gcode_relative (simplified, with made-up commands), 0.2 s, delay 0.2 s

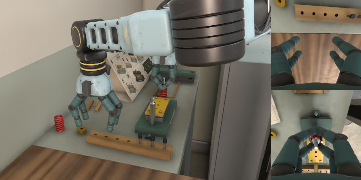R 329 -6 913, 0 0 -100, -100 -1 0, 0, tips 20 0 130, 19 5 131, -19 2 129, -19 -4 130. L 433 331 935, 0 0 -100, -100 -1 0, 67, tips 19 42 131, 19 -42 132, -19 -42 131, -19 42 131. Base. Camera 166 850 1273, 28 -87 -40, -95 -30 -1

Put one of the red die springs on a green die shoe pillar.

T1 G91 G1 X0.3 Y0.3 Z-0.7 A0.0 B0.0 C0.0 S0.2
T2 G91 G1 X0.0 Y0.0 Z0.0 A0.0 B0.0 C0.0 S67.7
